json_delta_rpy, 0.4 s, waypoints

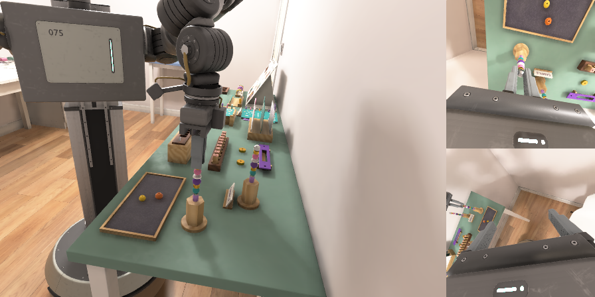R 415 -338 340, 63 29 -72, 14 -95 -27, 110. L 614 210 166, 0 -1 -100, -84 55 -1, 14. Base. Camera 1043 57 407, -82 39 -42, 39 91 9

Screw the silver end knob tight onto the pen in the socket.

{"right": {"position": {"x": -0.1, "y": 0.1, "z": -0.3}}, "left": {"position": {"x": -0.9, "y": 0.7, "z": -0.1}, "rotation": {"roll": 0.0, "pitch": 0.0, "yaw": -19.0}, "grip": 0.26}, "base": {"forward": -0.1, "left": 0.0, "turn_left": 0.0}}
